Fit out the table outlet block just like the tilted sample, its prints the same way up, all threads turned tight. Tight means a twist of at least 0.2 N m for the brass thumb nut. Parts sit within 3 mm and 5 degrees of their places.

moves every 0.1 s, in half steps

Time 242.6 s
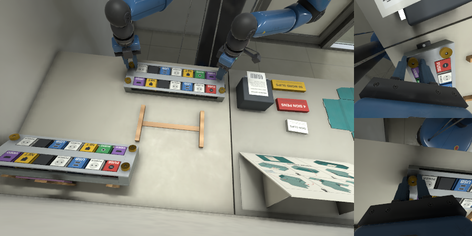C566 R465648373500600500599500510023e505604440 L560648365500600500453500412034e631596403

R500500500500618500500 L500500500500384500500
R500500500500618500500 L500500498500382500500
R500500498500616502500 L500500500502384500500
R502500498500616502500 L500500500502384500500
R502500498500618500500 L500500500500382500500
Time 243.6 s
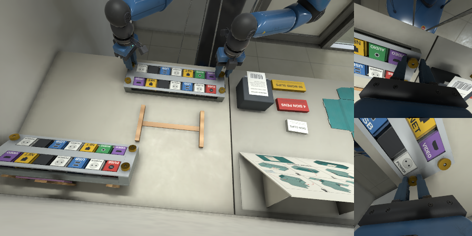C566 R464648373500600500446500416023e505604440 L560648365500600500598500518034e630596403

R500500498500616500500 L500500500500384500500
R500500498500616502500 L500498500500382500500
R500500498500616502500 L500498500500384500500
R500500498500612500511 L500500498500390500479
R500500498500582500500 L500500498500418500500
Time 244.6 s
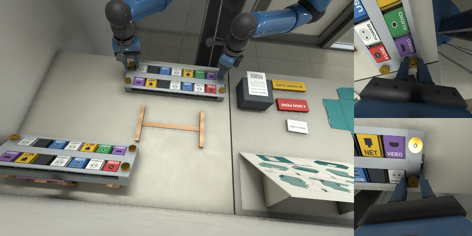C566 R465648373500600500404500474034e505604440 L560648365500600500561500579024e631596403

R500498500500382500500 L500500500500618500500
R500500500500382500500 L500500500500616500500
R500500500500384498500 L500500500500616500500
R500500500500384498500 L500500500500618500500
R500500500500382500500 L500500500500618500500
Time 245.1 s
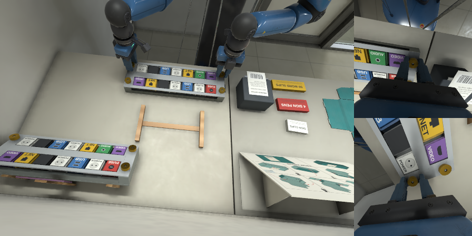C566 R465648373500600500471500404034e505604440 L560648365500600500600500490024e631596403

R500500500500382500500 L500500500500616500500
R500500500500384500500 L498500500500616500500
R500500500500384500500 L498500500500618500500
R500500500500384500500 L498500500500618500500
R500500500500382500500 L500500500500618500500
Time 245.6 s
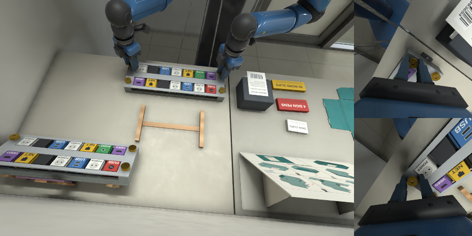C566 R465648373500600500581500441034e505604440 L560648365500600500524500403023e630596403

R500500500500382500500 L500500500500616500500
R498500500500384500500 L500500500500616500500
R498498500500384500500 L500500500500618500500
R500498500500382500500 L500500500500618500500
R500500500500382500500 L500500500500616502500
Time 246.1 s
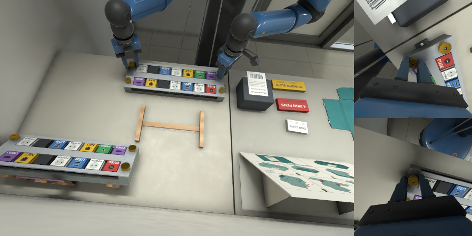C566 R465648373500600500593500536034e505604440 L560648365500600500431500428023e630596403

R500500500500384500500 L500500500500616502500
R500500500500384500500 L500500500500618500500
R500500500500384500500 L500500500500618500500
R500500500500382500500 L500500500500616502500
R500500500500388500479 L500500500500612502511
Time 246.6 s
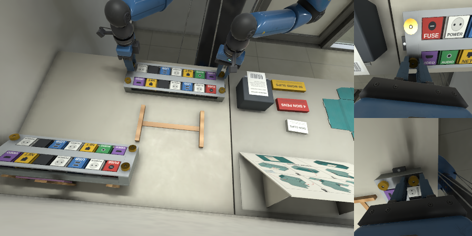C566 R465648373500600500496500600034e505604440 L560648365500600500409500541023e630596403

R502500500500420500500 L500500500500582500500
R502498500500460500500 L500500500500540500500
R500498500500524500500 L500500500500472500500
R498498498500580502500 L500500500500412500500
R500498498500606502500 L500500500500388500500
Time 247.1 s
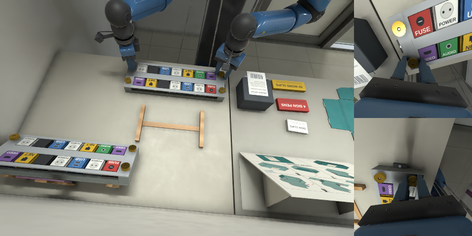C566 R465648373500600501487499599023e505604440 L560648365500600500412500547034e630596403

R500498498498610500500 L500500500500384500500
R500498498498610500500 L500500500500384500500
R500498498500610500500 L500500500500382500500
R500498498500610502500 L500500500500382500500
R500498498500610502500 L500500500500382500500
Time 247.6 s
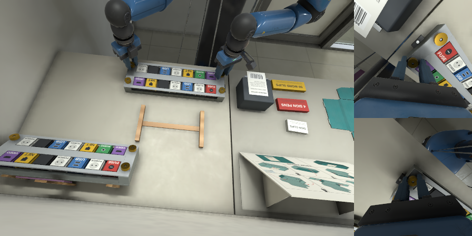C566 R465649373500600500580500560023e505604440 L560648365500600500419500441034e630596403

R500498498500608500500 L500500500500382500500
R500498500500608500500 L500500500500384500500
R500498500500608500500 L500500498500384500500
R500498498500610502500 L500500498500384500500
R500498498500610502500 L502498500500384500500
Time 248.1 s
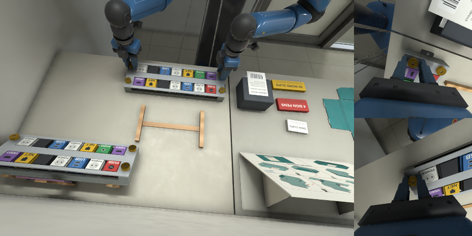C566 R465649373500600501592500462023e505604440 L560649365500600500517500402034e630596403

R500498498500608500500 L502498500500382500500
R502498498500608500500 L500500500500382500500
R502498498500610502500 L500500500500384500500
R502498498500610502500 L500500500500384500500
R502500498500608500500 L500500500500382500500
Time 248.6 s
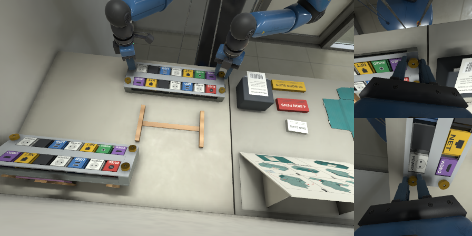C566 R464649373500600500524501403023e505604440 L560648365500600500593500462034e630596403

R502498498500608500500 L502500500500382502500
R502498498500610500500 L502500498500384502500
R502498498500608500500 L500500498502384500500
R502498498500608500500 L500500500502384500500
R500498498500610502500 L500500500500382500500
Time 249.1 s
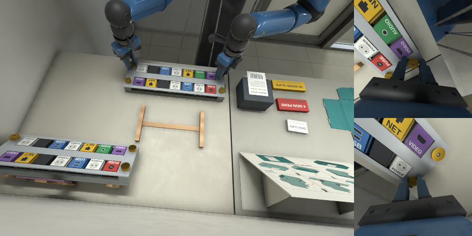C566 R465649373500600501429501430023e505604440 L560648365500600500574500567034e630596403

R500498498500604502511 L500500500500388500479
R500498498500576502500 L500500500500418500500
R500498498498546500500 L502500500500452500500
R500500498500522500500 L502500500500478500500
R502500500500508500500
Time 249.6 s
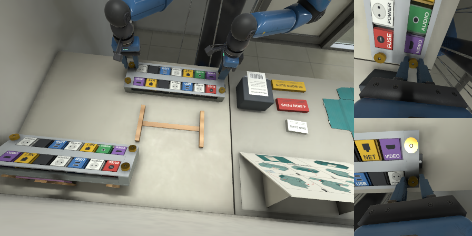C566 R465649373500600500400500494034e505604440 L560648365500600500507500600024e631596403

L500500500
R500500502
hold
hold
hold
R500500500500450500500 L500500500500546500500
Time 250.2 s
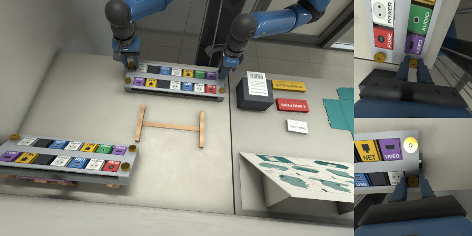C566 R465649373500600500400500495034e505604440 L560648365500600500507500600024e630596403

R500500500500400500500 L500500500500590500500
R500500500500384500500 L500500500500604500500
R500498500500384500500 L500500500500606500500
R500498500500384500500 L500500500500608500500
R500500500500384500500 L500500500500606500500
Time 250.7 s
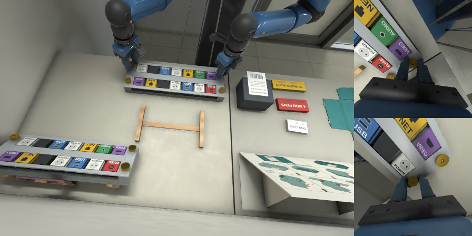C566 R465648373500600500453500412034e505604440 L560648365500600500585500553024e630596403

R500500500500384500500 L500500500500606500500
R500500500500384500500 L500500500500606500500
R500500500500384500500 L500500500500606500500
R500500500500390500479 L500500500500606502500
R500500500500418500500 L500500500500606502500
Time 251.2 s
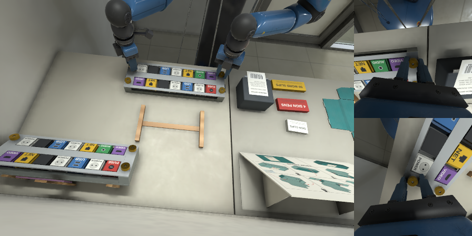C566 R465649373500600500557500418034e506604440 L560649365500600500590500456024e631596403

R500500500500452500500 L500500500500608500500
R500500500500478500500 L500500500500606500500
L498500500500606500500
L498500500500606500500
L500500500500606500500
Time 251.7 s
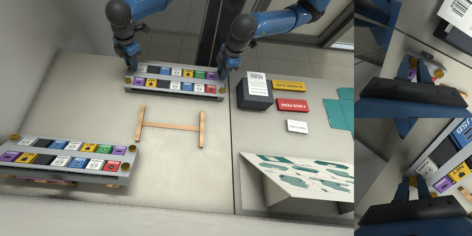C566 R465649373500600500574500433024e506604440 L560649365500600500509500400024e630596403

L500500500500606500500
L500500500500604500500
L500500500500596500500
L500500500500588500500
L500500500500582500500
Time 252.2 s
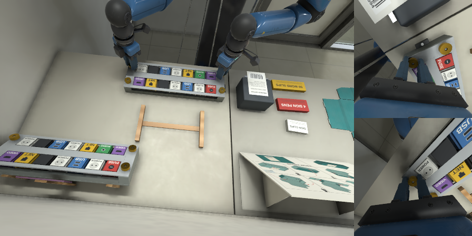C566 R465649373500600500574500433024e506604440 L560649365500600500427500432026e630596403

L500500500500576500500
L500500500500548500500
hold
hold
hold
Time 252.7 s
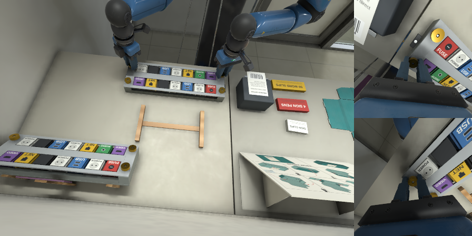C566 R465649373500600500574500433024e506604440 L560649366500600500407500463023e630596403

R500498498500546500500 L500498498500524502500
R500498498500588500500 L500498498500550502500
R502500498500594500500 L500498500500562500500
R502500498500586500500 L500500500500558500500
R502500498500582500500 L500500500500536500500
